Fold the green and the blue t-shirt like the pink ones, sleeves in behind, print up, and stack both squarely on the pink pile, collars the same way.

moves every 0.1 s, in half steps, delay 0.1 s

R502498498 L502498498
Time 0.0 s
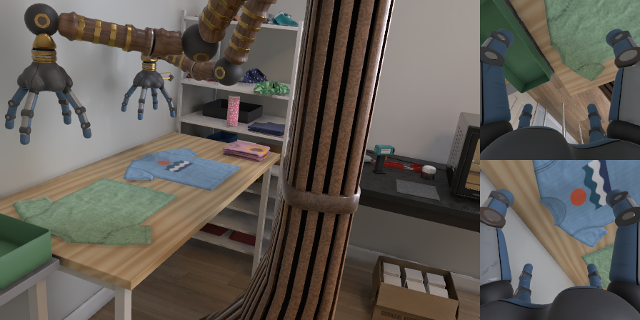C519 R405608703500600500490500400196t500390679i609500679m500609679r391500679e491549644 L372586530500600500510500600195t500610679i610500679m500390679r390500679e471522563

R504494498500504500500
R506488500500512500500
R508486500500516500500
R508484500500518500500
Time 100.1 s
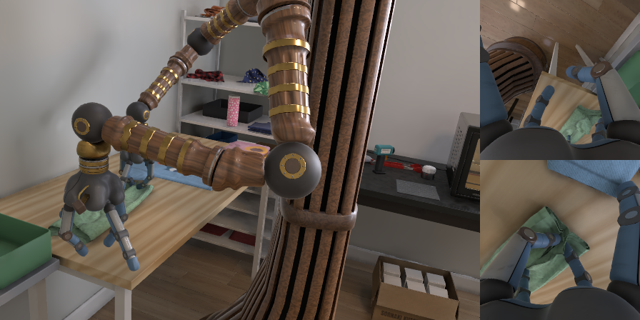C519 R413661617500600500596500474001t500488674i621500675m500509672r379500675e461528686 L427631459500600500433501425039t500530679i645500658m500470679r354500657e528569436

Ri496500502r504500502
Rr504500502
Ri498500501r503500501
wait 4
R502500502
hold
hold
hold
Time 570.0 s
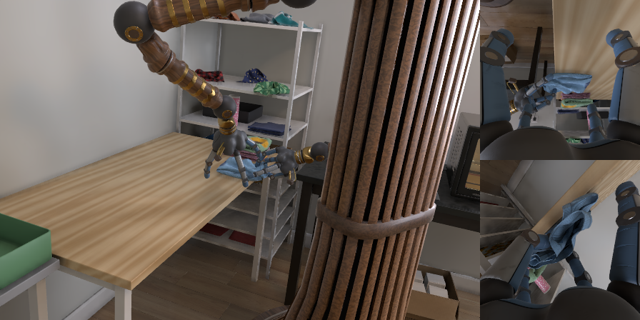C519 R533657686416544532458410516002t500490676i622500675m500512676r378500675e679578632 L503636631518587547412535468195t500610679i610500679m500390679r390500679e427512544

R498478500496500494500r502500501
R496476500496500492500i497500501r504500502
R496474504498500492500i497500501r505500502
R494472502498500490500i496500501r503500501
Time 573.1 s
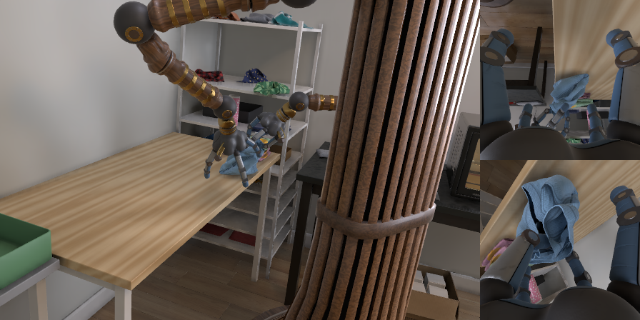C519 R520629691439576523429435527002t500490676i615500677m500511676r385500677e668564672 L503636631518587547412535467195t500610679i610500679m500390679r390500679e427512544

R484472506496500490500
R484472506496500490500
R484472506496500490500
R482472508496500490500
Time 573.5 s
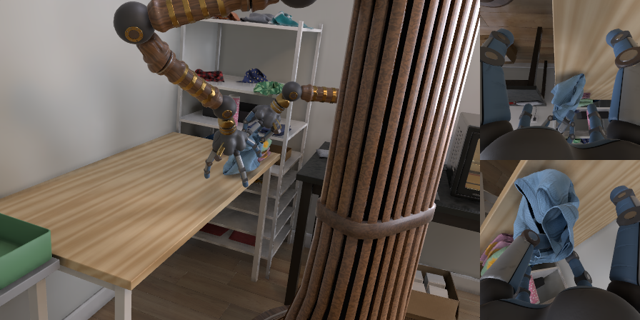C519 R517624692445581520424441528002t500490676i615500677m500511676r385500677e661562678 L503636631518587547412535467195t500610679i610500679m500390679r390500679e427512544

R482470510496500490500
R482470510496500488500
R484470510496500488500
R484470510496500488500
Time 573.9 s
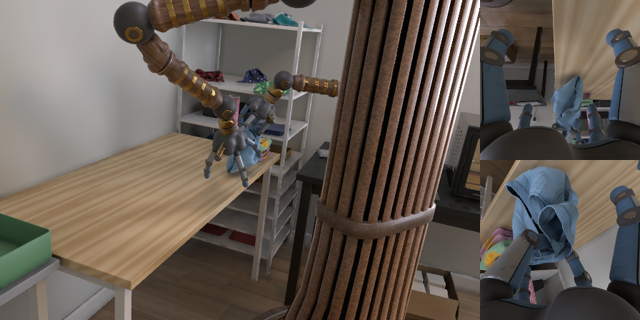C519 R512618694453586518419449530002t500490676i615500677m500511676r385500677e651558685 L503636631518587547412535467195t500610679i610500679m500390679r390500679e427512544

R484470510496500488500
R484470510496500490500
R488472512496500490500
R490472514496500488500
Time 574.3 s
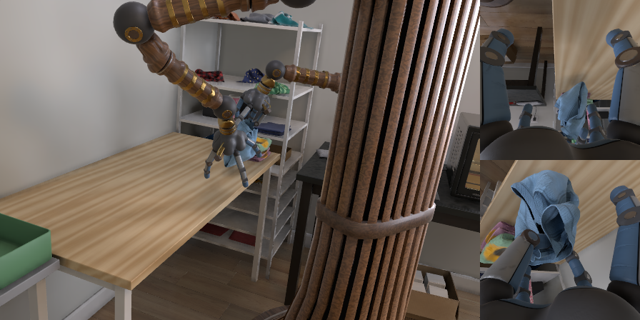C519 R509613696459590515416457532002t500490676i615500677m500511676r385500677e642553691 L503636631518587547412535467195t500610679i610500679m500390679r390500679e427512544

R492470514496500488500
R494470516496500490500
R496472516496500490500
R500472518496500488500e468466526
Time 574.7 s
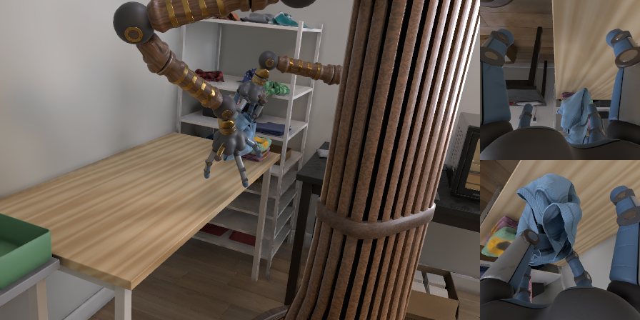C519 R507606700468594511412466533002t500490676i615500677m500511676r385500677e634547697 L503636631518587547412535467195t500610679i610500679m500390679r390500679e427512544

R502474518496500488500e470464526
R504474518496500490500
R506474516496500490500
R508474518496500490500
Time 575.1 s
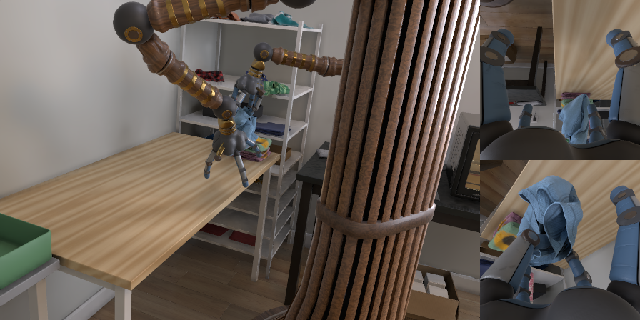C519 R507601704477597509409475534002t500489676i615500677m500511676r385500677e628540702 L503636631518587547412535467195t500610679i610500679m500390679r390500679e427512544

R508476518496500490500
R508476518498500490500
R510478518498500490500
R510480516496500492500
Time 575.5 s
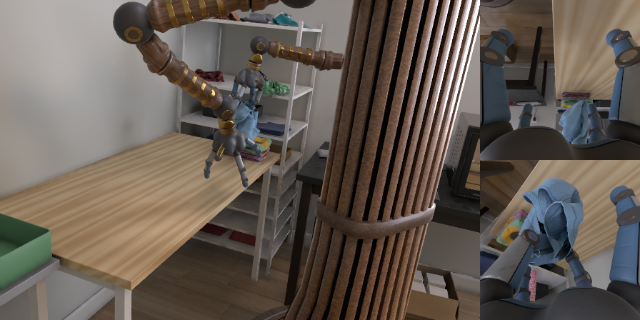C519 R508596708483598507408482534002t500489676i615500677m500511676r385500677e624535705 L503636631518587547412535467195t500610679i610500679m500390679r390500679e427512544

R510480518496500492500
R510480516498500492500
R510482514498500492500
R508482512498500494500
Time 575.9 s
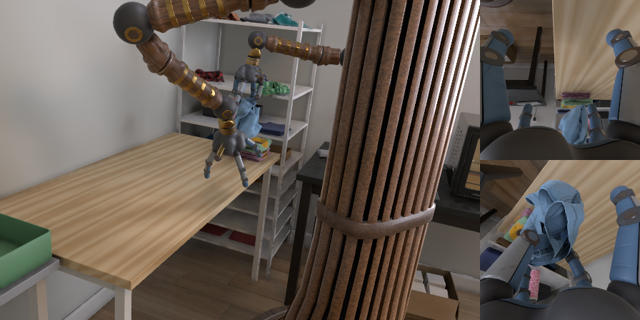C519 R510592712490599504407490535002t500489677i615500677m500511676r385500677e621531707 L503636631518587547412535467195t500610679i610500679m500390679r390500679e427512544

R508486510498500496500
R506492504
R504496502500500498500
hold
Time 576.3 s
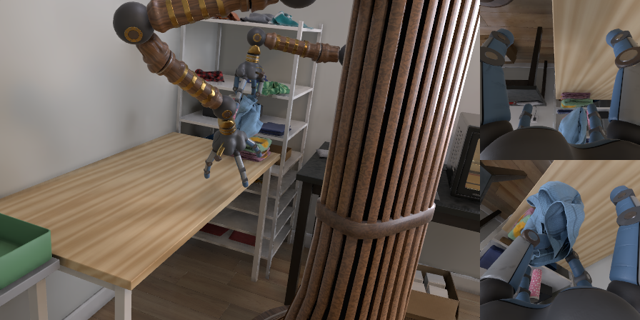C519 R511590714493600503407493535002t500489677i615500677m500511676r385500677e620529708 L503636631518587547412535467195t500610679i610500679m500390679r390500679e427512544

hold
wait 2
R504500498
hold
R504498500
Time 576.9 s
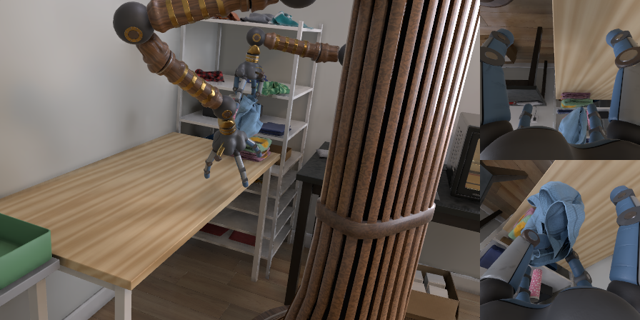C519 R511590714494600503406493535002t500489677i615500677m500511676r385500677e620528708 L503636631518587547412535468195t500610679i610500679m500390679r390500679e427512544

hold
hold
R504498498
hold
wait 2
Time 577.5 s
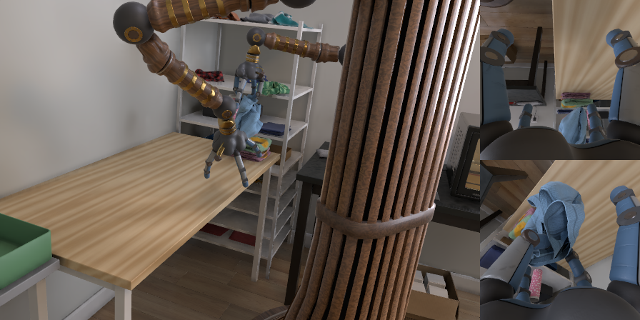C519 R511590714494600503406493535002t500489677i615500677m500511676r385500677e620528708 L503636631518587547412535468195t500610679i610500679m500390679r390500679e427512544

hold
hold
hold
R506498500
R510498500 B501501501
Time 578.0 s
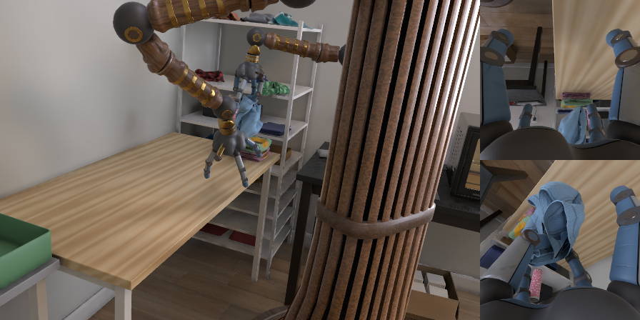C519 R511590714494600503406493535002t500489677i615500677m500511676r385500677e620528708 L503636631518587547412535468195t500610679i610500679m500390679r390500679e427512544

R514498498500502500500e508496502 B503502502
R516498498 B504502504
R520498500500502500500 B505502505
R526500498 B506503505
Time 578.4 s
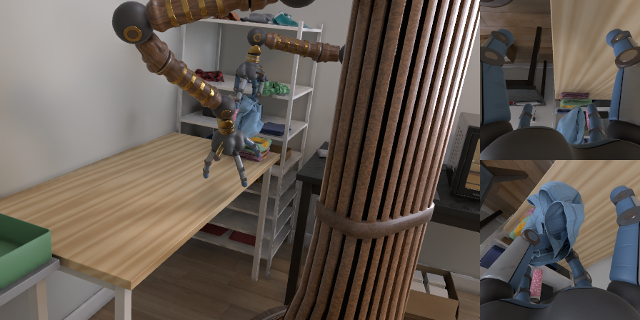C519 R512590714494600503407493535002t500489677i615500677m500511676r385500677e620528709 L501636631517587547413535467195t500610679i610500679m500390679r390500679e426512543

R530498498500502500500 B507504505
R532498498500504500500 B508505507
R536498498 L502498498 B509505508
R540500496498502500500 B510505508
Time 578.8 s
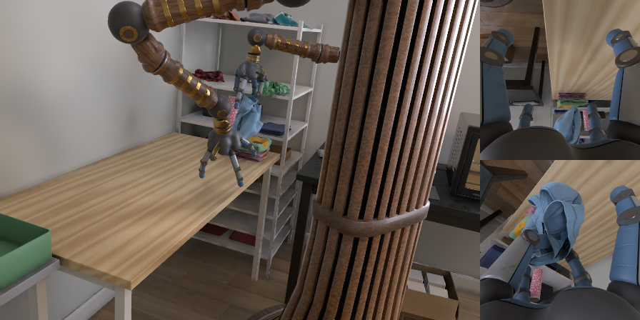C519 R512590714493600503407493535002t500489677i615500677m500511676r385500677e620530711 L497636631516587547413535465195t500610679i610500679m500390679r390500679e424512542

R544500497498504500500 B510506509
R546498499500504500500e536504500 B511507510
R548496499500504498500e538502500 B512507510
R550498497500504498500e540504498 B512507511
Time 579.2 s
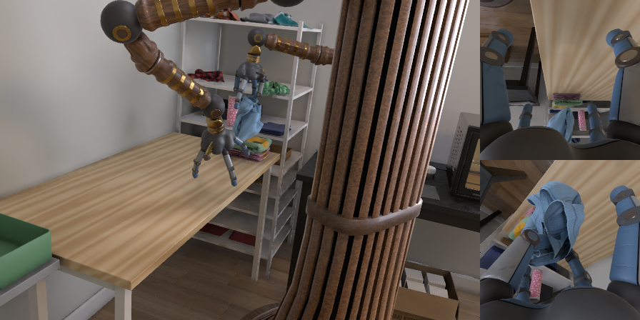C519 R512590714493600503407492535002t500489677i615500677m500511676r385500677e620532713 L490636630515587548414535463195t500610679i610500679m500390679r390500679e419512539

R552500497500504500500 B513507512
R554498497500506500500 B514507512
R556498499498506498500 B514508512
R556500499498504498500 B514508512
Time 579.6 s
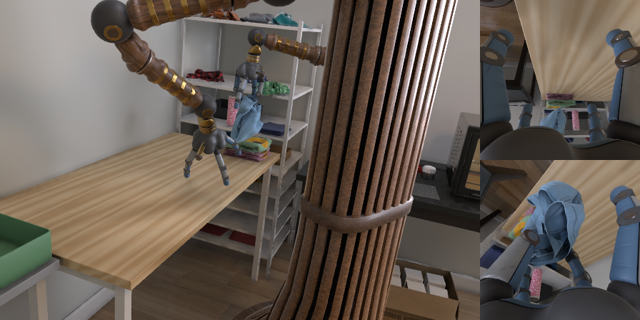C519 R512590714493600503407492535002t500489677i615500677m500511676r385500677e620534716 L482636630513587548416535460195t500610679i610500679m500390679r390500679e414512536

R556498497500504498500 B514508512
R558498497500506500500 B514508513
R560498499500506500500e552502491 B514509513
R558498497500504498500 B514508513
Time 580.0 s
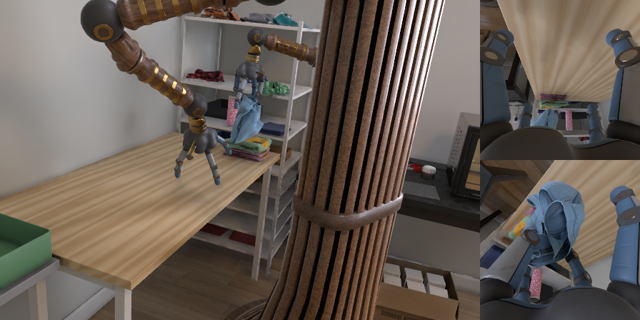C519 R511590714493600503407493535002t500489677i615500677m500511676r385500677e619537718 L474636629512587549417535457195t500610679i610500679m500390679r390500679e409512533

R556498497500504498500 B514508512
R556500497498506498500 B514508512
R554498499 B514508512
R552498497500504500500 B514507512
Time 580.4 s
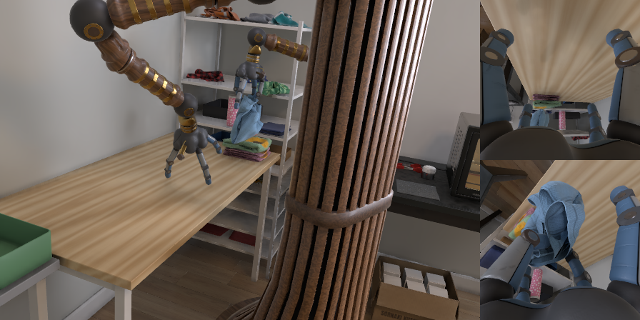C519 R512590714493600503407493535002t500489677i615500677m500511676r385500677e619538719 L464636627510587549419535454195t500610679i610500679m500390679r390500679e404512529

R552500497500504500500 B513507511
R550500499500504498500 B512507511
R546498499500504498500 B511507510
R544498499500504500500 B511506510
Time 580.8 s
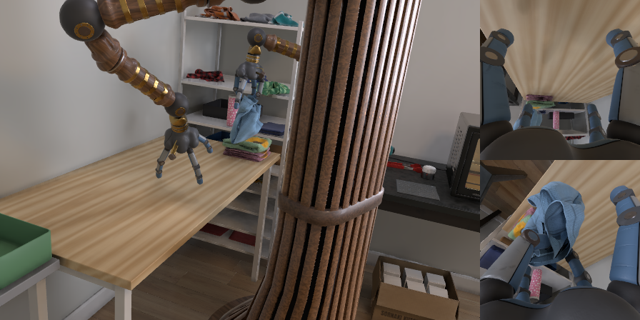C519 R511590714493600503406493535002t500489677i615500677m500511676r385500677e618539719 L456636625508587549421535451195t500610679i610500679m500390679r390500679e399512525

R542498499500504500500e536494490 B510506509
R538498498 B510506508
R534498498500504498500 B509505507
R530500496 B508504507
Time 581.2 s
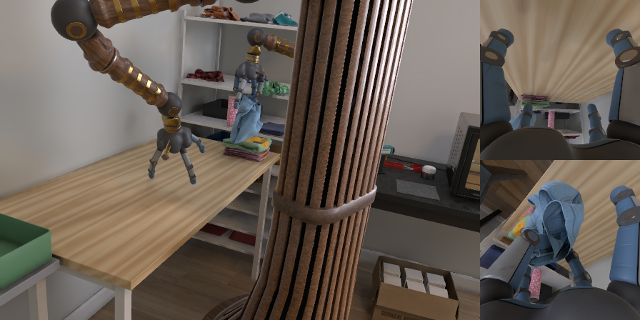C519 R511590714493600503406493535002t500489677i615500677m500511676r385500677e618538720 L450636624507587550422535449195t500610679i610500679m500390679r390500679e395512522

R526498498498502500500 B506503506
R522498498 B505503505
R520498498500502500500 B504503504
R516498498 B504502503
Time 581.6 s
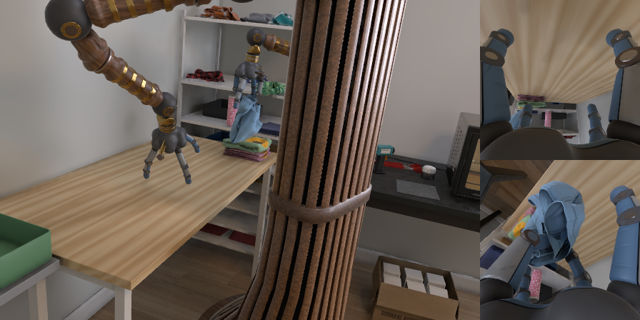C519 R511590714493600502406493535002t500489677i615500677m500511676r385500677e618538719 L445636623506587550423535447195t500610679i610500679m500390679r390500679e393512520

R510498498
B501501501
hold
hold
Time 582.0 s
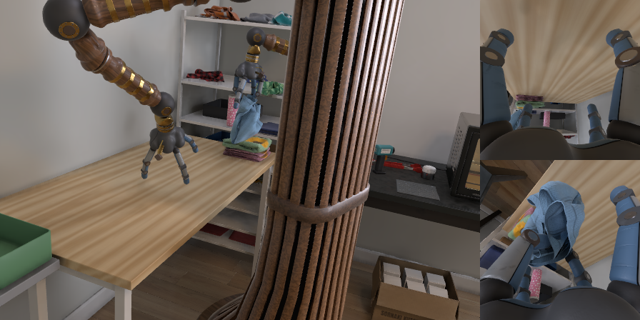C519 R511590714493600502406493535002t500489677i615500677m500511676r385500677e618538719 L444636622505587550423535447195t500610679i610500679m500390679r390500679e392512519

hold
hold
hold
hold
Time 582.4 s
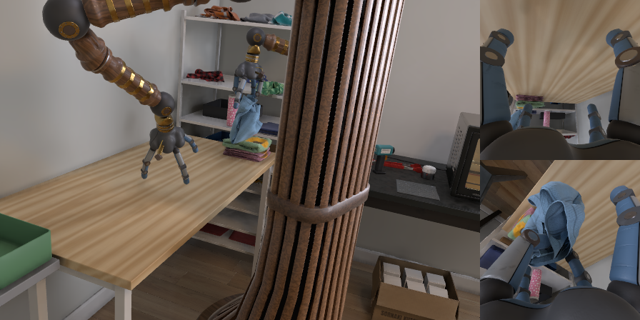C519 R511590714493600502406493535002t500489677i615500677m500511676r385500677e618538719 L444636622505587550423535447195t500610679i610500679m500390679r390500679e392512519

hold
R502496498e496504504 L502498498e496500504
Re494510508 Le494500504
Re492516510 Le492502504
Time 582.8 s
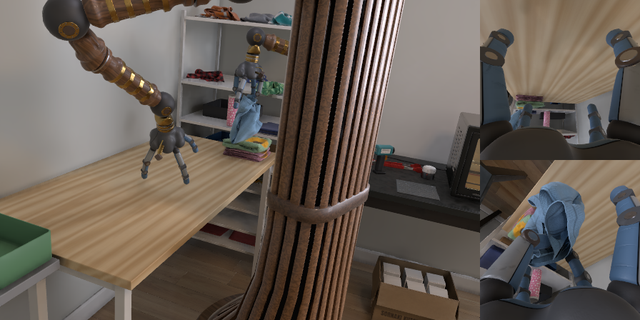C519 R511590714493600502406493535002t500489676i615500677m500511676r385500677e618539719 L444636622505587550423535446195t500610679i610500679m500390679r390500679e392512519

Re490520512 L500496500e492504502
Re490522514 Le490504502
Re490522514 Le490504504
Re490522514 Le490504504
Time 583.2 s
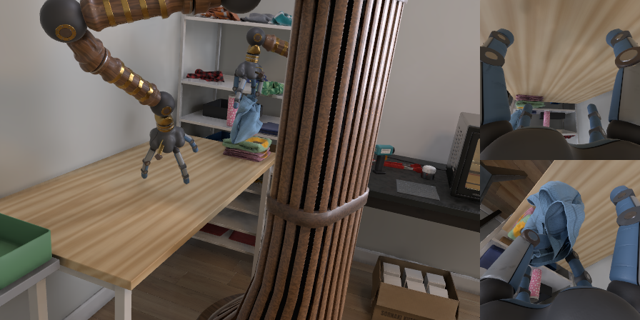C519 R511590714493600502406493535002t500489676i615500677m500511676r385500677e617543721 L443636622505587550423535446195t500610679i610500679m500390679r390500679e390513519

Re488522516 Le492506504
Re488522516 L502500498e492506504
Re488520514 Le494504504
Re490516510 Le494502504
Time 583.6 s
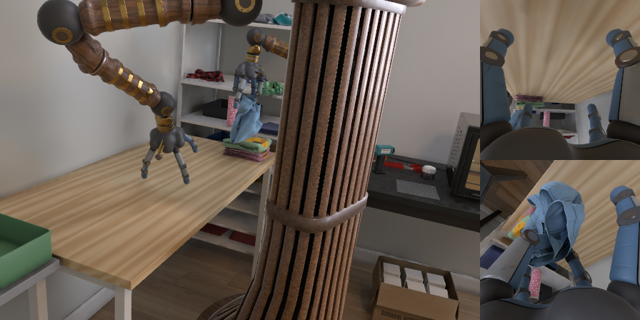C519 R511590714493600502406493535002t500489676i615500677m500511676r385500677e615548724 L444636622505587550423535446195t500610679i610500679m500390679r390500679e389515519

R502500498e492512508 Le496502504
Re494508506 L500500498
hold
hold
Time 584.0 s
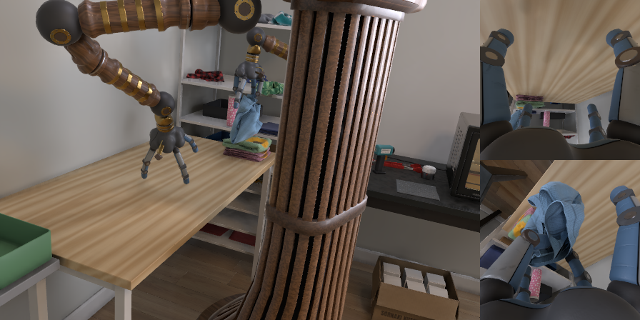C519 R511590714493600502406493535002t500489676i615500677m500511676r385500677e614551726 L443636622505587550423535446195t500610679i610500679m500390679r390500679e388516519

hold
hold
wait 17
R506498504e504486506 L508500506
R510498510500500498500e510472512 L516500512502502500500
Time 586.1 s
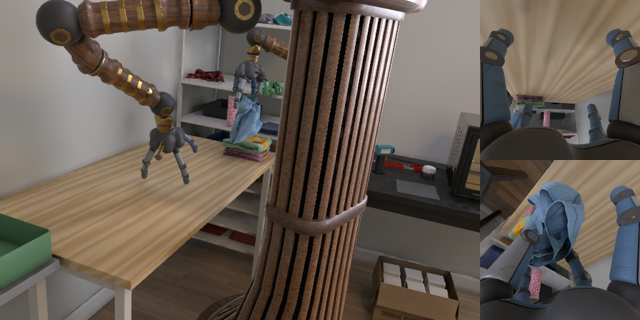C519 R511590714493600502406493534002t500489676i615500677m500511676r385500677e614551726 L444636622505587550423535446195t500610679i610500679m500390679r390500679e388516519

R512498516e512466514 L518498516502504500500
R512496518498500498500e512468512 L518498516502504500500
R514496518e514466510 L522500518502504500500
R516496518500502498500e514464510 L524500520504504500500
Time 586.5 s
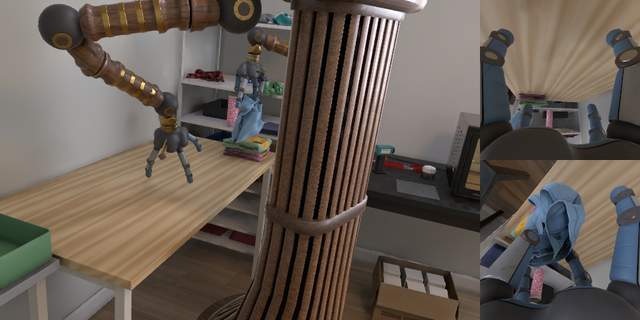C519 R513589718495600501406495534002t500489676i615500677m500511676r385500677e617544728 L447636626507586551422536449195t500610679i610500679m500390679r390500679e388518522

R516496518500502496500e512464512 L524500520504504498500
R516496518498500496500e512462512 L524498522504504498500
R516496520e514450512 L524498524504504500500
R518496522498500498500e512442514 L526500524502506500500
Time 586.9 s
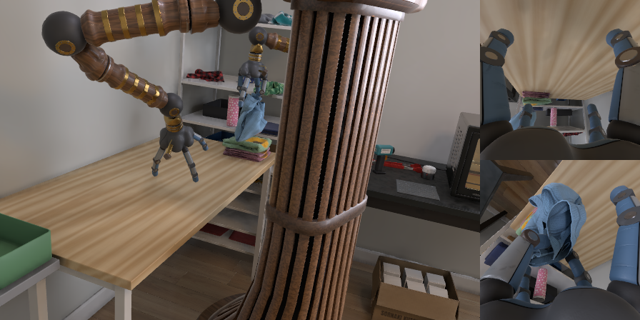C519 R516589722497600501406497535002t500489677i615500677m500511676r385500677e620536730 L452636631509585553421538452195t500610679i610500679m500390679r390500679e388522527

R518496524498500496500e510460510 L526500524502506500500
R518496524e508482502 L526500524504504500500
R520496522500502498500 L526500524504504500500
R520496520500502496500 L528498524504506500500
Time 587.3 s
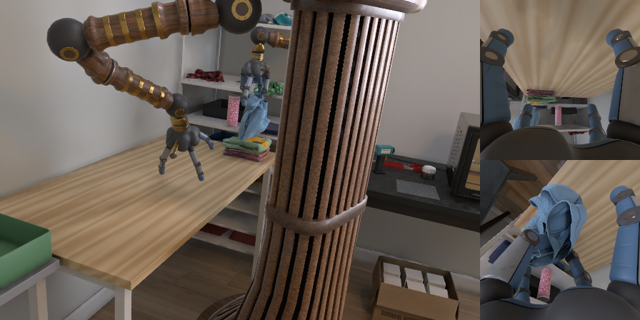C519 R520589728500600500406500535002t500489677i615500677m500511676r385500677e624527731 L458636638511583554419539456195t500610679i610500679m500390679r390500679e388526533

R520496520500500496500 L528498526504506500500
R518496522500500496500 L528500526504504498500
R518498522498500496500 L528500526504504498500
R520498520498500496500 L528498526504506500500
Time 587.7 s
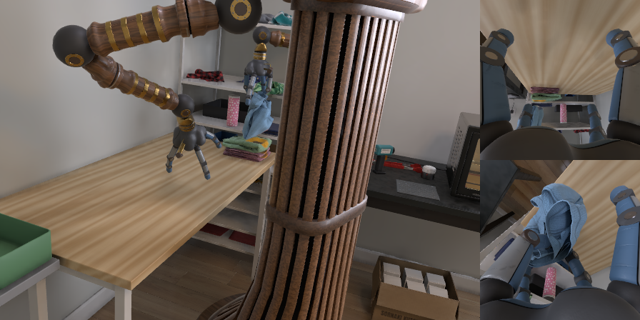C519 R525588734502600499407503536002t500489677i615500677m500511676r385500677e627526731 L465636644514582556418541461195t500610679i610500679m500390679r390500679e388531539

R520496520500502496500 L528498526504506500500
R520496520 L528500524504504500500
R520498518500500496500 L526500524504504498500
R520498518 L526498524504506498500
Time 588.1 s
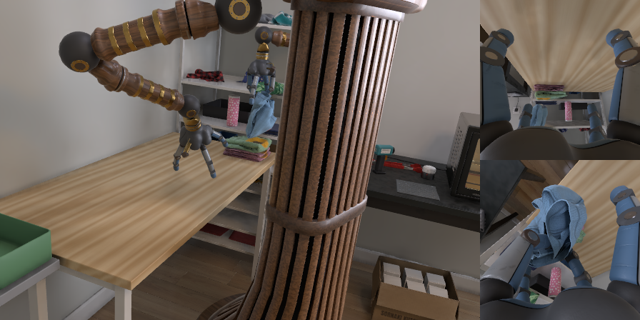C519 R528588738505600498407505536002t500489677i615500677m500511676r385500677e629524730 L470636650516581557416541464195t500610679i610500679m500390679r390500679e390535546

R518498518500500496500e506490500 L526498524504506500500
R520498516498502496500e502486502 L524500522504504500500
R520498516 L524500522504504500500
R518498514500500496500 L524500520504504500500
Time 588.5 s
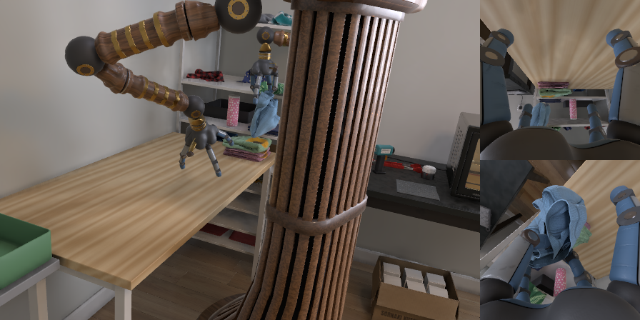C519 R534588743508600497407508537002t500489677i615500677m500511675r385500677e631522729 L476636657519579558415543469195t500610679i610500679m500390679r390500679e391538552

R516498512500500496500 L524498518504504498500
R516498512 L522498518502504498500
R516498512500500498500 L518500518502504500500
R514498512500500496500 L518500516502504500500
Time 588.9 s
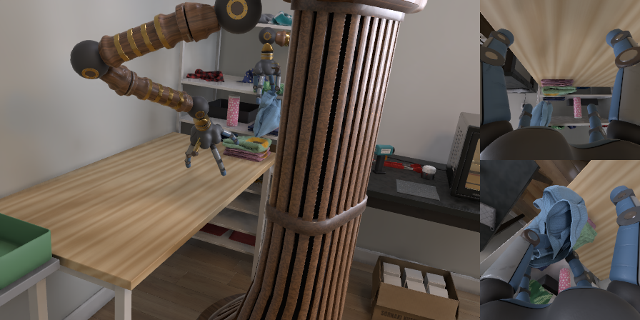C519 R537589747509599496408510537002t500489677i615500677m500511675r385500677e633521729 L481636662521578559414544473195t500610679i610500679m500390679r390500679e393541557

R514500510 L518498514504504500500
R512498508500500498500 L516498512
L508498506
L502498500
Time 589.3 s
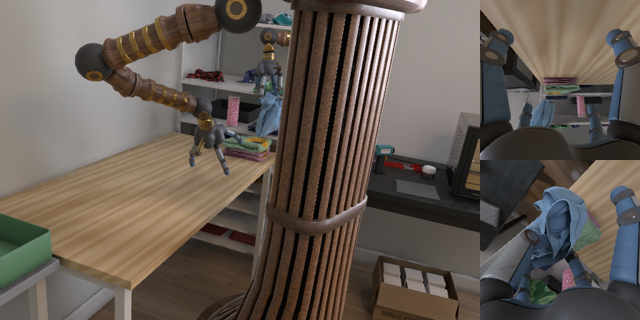C519 R540589750511599496408512537002t500489677i615500677m500511675r385500677e634520728 L485636665522577560414544476195t500610679i610500679m500390679r390500679e394543562

R500498496
hold
hold
hold
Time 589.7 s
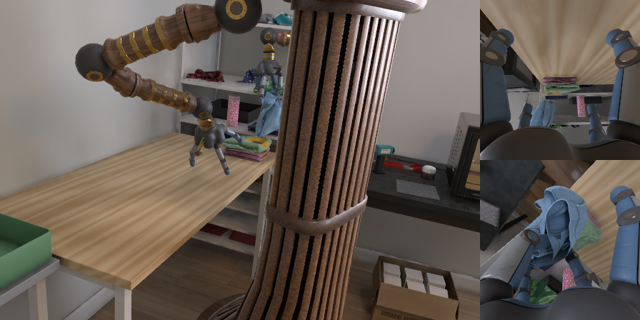C519 R540589750511599496408512537002t500489677i615500677m500511675r385500677e634520728 L485636665522577560414544476195t500610679i610500679m500390679r390500679e394543562

R498498496
R496496494 L498500496
hold
hold
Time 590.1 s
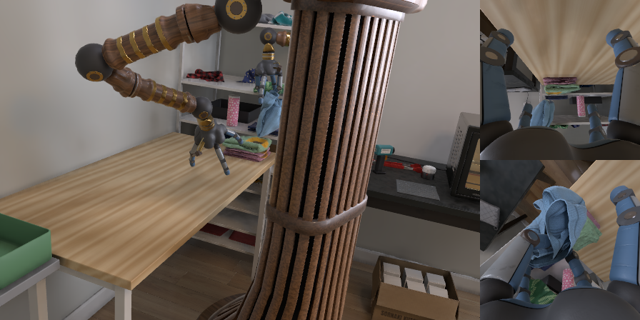C519 R539589749511599496408512537002t500489677i615500677m500511675r385500677e633520728 L485636665522577560414544476195t500610679i610500679m500390679r390500679e394543562

R500498496
hold
hold
hold
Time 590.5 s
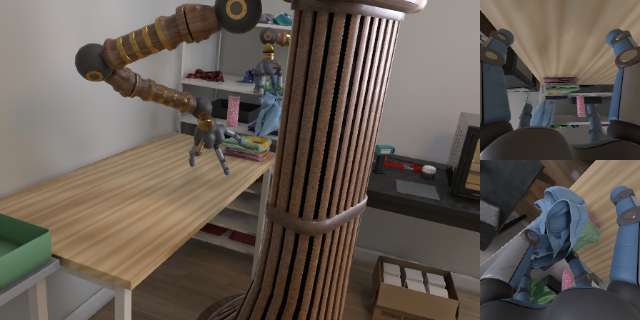C519 R539589749511599496408512537002t500489677i615500677m500511675r385500677e633520728 L485636665522577560414544476195t500610679i610500679m500390679r390500679e394543562

hold
hold
hold
hold
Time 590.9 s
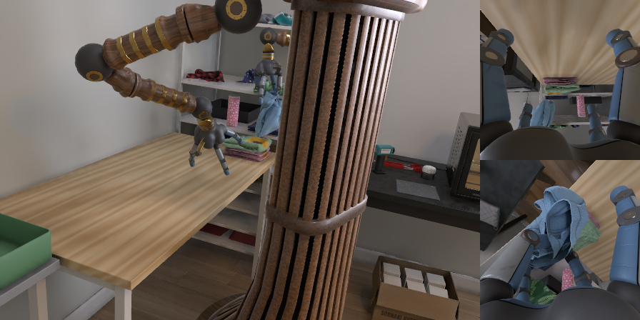C519 R539589749511599496408512537002t500489677i615500677m500511675r385500677e633520728 L485636665522577560414544476195t500610679i610500679m500390679r390500679e394543562

hold
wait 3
R502502498
R504508498498500500500
R504514496
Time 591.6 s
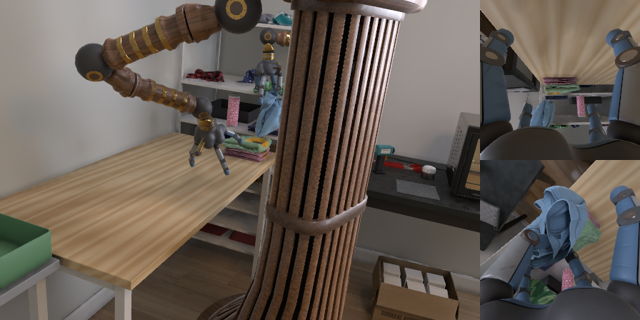C519 R540589749511599496408512537002t500489677i615500677m500511675r385500677e633521728 L485636665522577560414544476195t500610679i610500679m500390679r390500679e394543562

R504516496
R506516498500500498500
R506516498
R506516498
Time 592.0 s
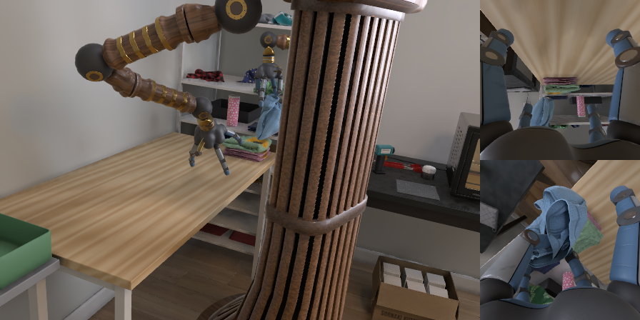C519 R541593749512599495408513536002t500489677i615500677m500511675r385500677e634523728 L485636665522577560414544476195t500610679i610500679m500390679r390500679e394543562

R506516498e498502500
R506516498
R506514498
R504514498500500498500
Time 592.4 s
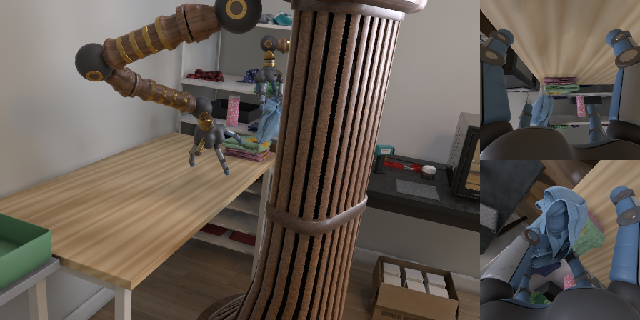C519 R542597750512599495408513536002t500489677i615500677m500511675r385500677e634524727 L485636665522577560414544476195t500610679i610500679m500390679r390500679e394543562

R502510498
R494506500500500498500
R486502502500500496500
R482502504498500494500
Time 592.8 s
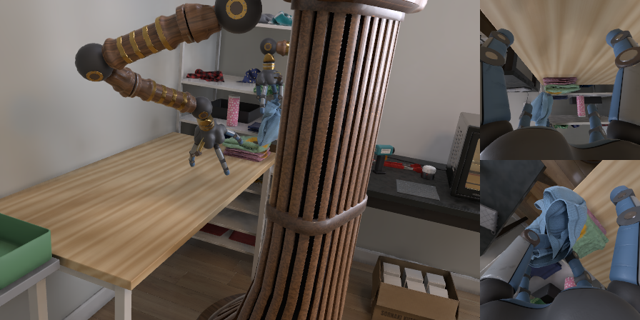C519 R542600750513599494408514536002t500489677i615500677m500511675r385500677e633525727 L485636665522577560414544476195t500610679i610500679m500390679r390500679e394543562

R480502506498500494500
R476502508498500492500m500475482
R476502508498500492500
R476504508498500492500
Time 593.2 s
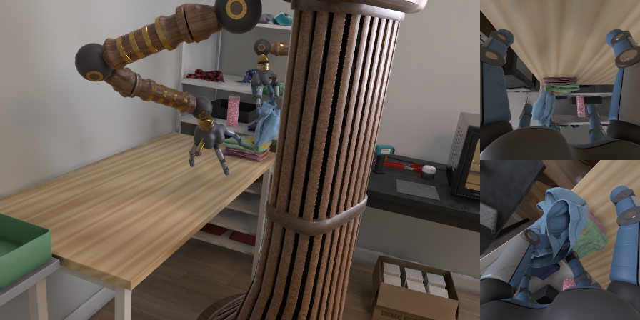C519 R538601752518598493409520536002t500489677i615500677m500511675r385500677e626525731 L485636665522577560414544476195t500610679i610500679m500390679r390500679e394543562

R474506508498500492500e452494523
R474508508498500492500e448476527
R474508508498500492500e446464529
R472508508496500492500e444474525
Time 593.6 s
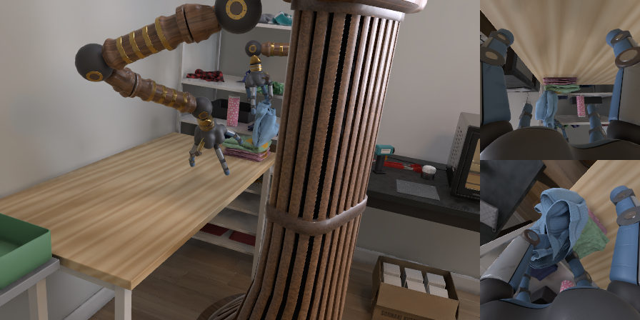C519 R532603754524596490410526536002t500489677i615500677m500511675r385500677e616522736 L485636665522577560414544476195t500610679i610500679m500390679r390500679e394543562

R472510510496500492500
R474512508498500492500
R474514508498500492500
R474512508498500492500
